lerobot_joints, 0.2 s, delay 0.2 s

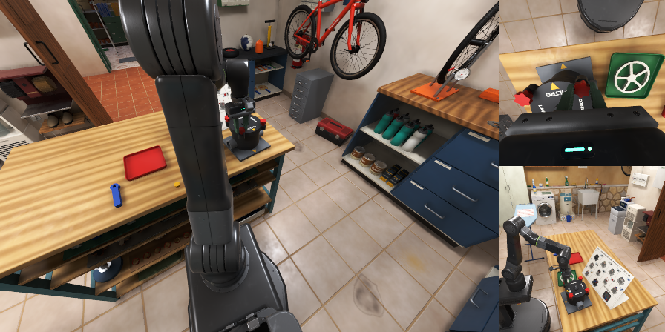R joints 19 24 83 0 73 -27, 477 -212 160, 0 0 -100, -13 99 0, 30. Torso joints 386. Base. Camera -95 -29 586, 62 -24 -74, -36 -93 0
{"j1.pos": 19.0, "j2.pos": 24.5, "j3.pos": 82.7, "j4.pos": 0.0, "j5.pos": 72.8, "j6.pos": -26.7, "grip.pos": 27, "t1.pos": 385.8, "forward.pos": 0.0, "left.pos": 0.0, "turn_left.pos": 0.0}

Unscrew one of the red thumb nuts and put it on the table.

{"j1.pos": 19.0, "j2.pos": 24.5, "j3.pos": 82.6, "j4.pos": 0.0, "j5.pos": 72.9, "j6.pos": -80.5, "grip.pos": 0, "t1.pos": 385.9, "forward.pos": 0.1, "left.pos": 0.2, "turn_left.pos": 0.0}
